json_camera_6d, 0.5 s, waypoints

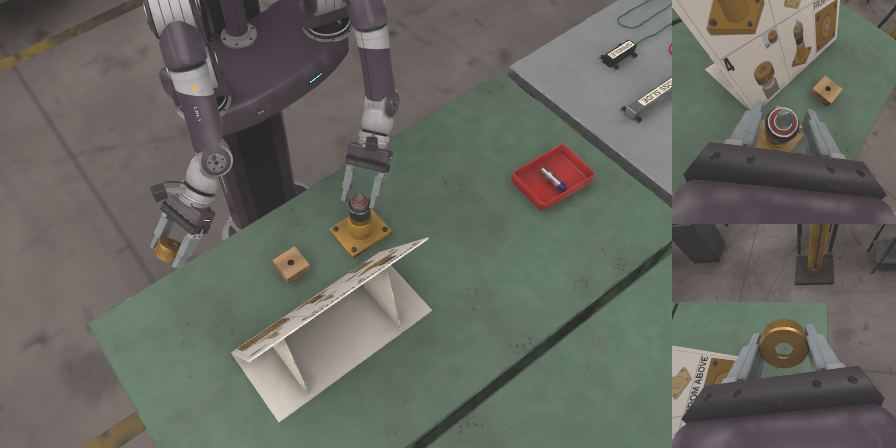R -338 57 1336, -46 84 29, -75 -54 38, 58. L 53 -56 1501, -22 96 17, -94 -25 22, 56. Base. Camera 1379, -5 -54 -84
{"right": {"position": [-0.338, 0.057, 1.336], "rotation": [-0.479, 0.036, -0.877, -0.746, -0.544, 0.385], "gripper": 0.058}, "left": {"position": [0.053, -0.056, 1.501], "rotation": [-0.257, 0.109, -0.960, -0.942, -0.253, 0.223], "gripper": 0.056}, "base": [0.000, 0.000, 0.000]}

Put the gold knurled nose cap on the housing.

{"right": {"position": [-0.292, 0.039, 1.348], "rotation": [-0.379, 0.192, -0.906, -0.850, -0.460, 0.258], "gripper": 0.048}, "left": {"position": [0.070, -0.104, 1.498], "rotation": [-0.251, 0.112, -0.962, -0.945, -0.244, 0.218], "gripper": 0.056}, "base": [0.000, 0.000, 0.000]}
